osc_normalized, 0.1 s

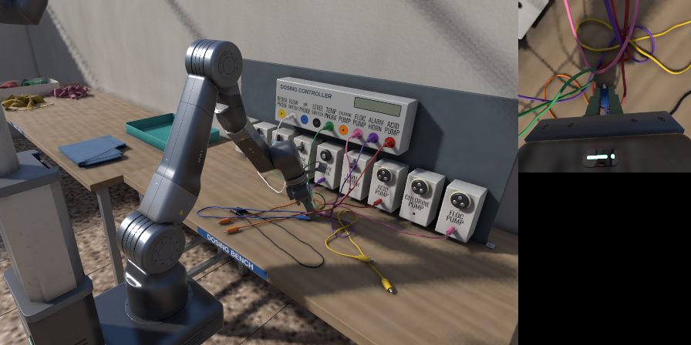R 569 -93 18, 27 -32 -91, -75 -66 0, 13. Base. Camera -241 -637 615, 65 63 -43, 70 -71 1

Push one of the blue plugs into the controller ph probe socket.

[-0.065, 0.006, 0.059, 0.081, -0.017, 0.026, 1.00, 0.000, 0.000, 0.000]
